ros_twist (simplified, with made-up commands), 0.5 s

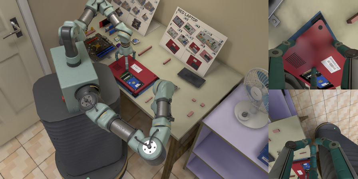R 346 -316 990, 0 0 -100, -92 39 0, 14, tips 0 -15 146, 13 7 146, -13 7 147. L 376 244 842, 0 0 -100, 97 25 0, 114, tips 0 65 148, 57 -31 147, -58 -31 147. Base. Camera -47 -925 2136, 24 57 -79, 93 -37 1

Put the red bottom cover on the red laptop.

right_twist: {linear: {x: 0.000, y: 0.000, z: 0.000}, angular: {x: 0.00, y: 0.00, z: 0.00}}
right_gripper: {position: 0.014}
right_thumb: {thumb_x: 0.000, thumb_y: 0.000, thumb_z: 0.000}
right_index: {index_x: 0.000, index_y: 0.000, index_z: 0.000}
right_middle: {middle_x: 0.000, middle_y: 0.000, middle_z: 0.000}
left_twist: {linear: {x: 0.000, y: 0.000, z: 0.000}, angular: {x: 0.00, y: 0.00, z: 0.00}}
left_gripper: {position: 0.135}
left_thumb: {thumb_x: 0.000, thumb_y: 0.031, thumb_z: -0.004}
left_index: {index_x: 0.047, index_y: -0.027, index_z: -0.003}
left_middle: {middle_x: -0.043, middle_y: -0.026, middle_z: -0.004}
cmd_vel: {linear: {x: 0.000, y: 0.000}, angular: {z: 0.000}}
